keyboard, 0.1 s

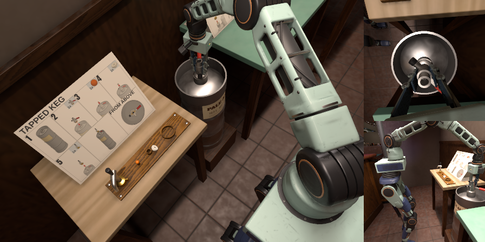R -25 825 730, -1 100 0, -87 -1 49, 35. Base. Camera 894, -11 86 49, 99 12 0

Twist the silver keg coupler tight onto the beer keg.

> r1 e10 x10
